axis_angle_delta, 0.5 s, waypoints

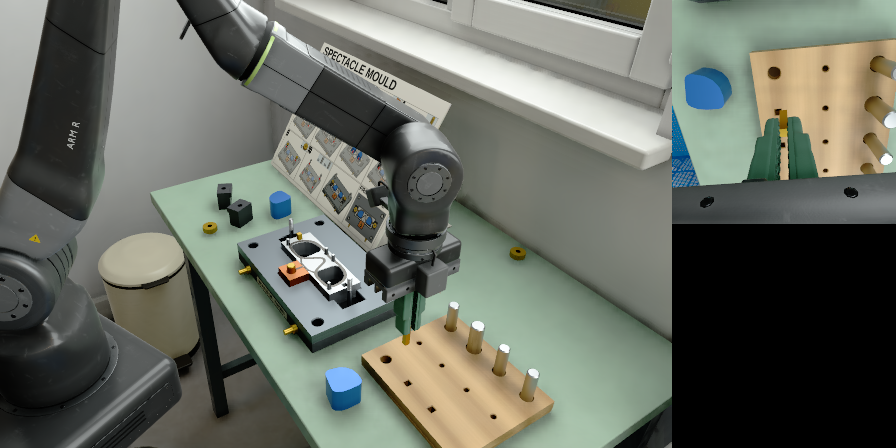R 325 -409 105, 0 -1 -100, 91 -41 0, 6. Camera -166 -630 611, 69 47 -56, 56 -83 0

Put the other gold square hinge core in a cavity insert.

position: 8.0 13.5 2.3; rotation: 0.92 -0.38 0.04 0.3; gripper: 0.0
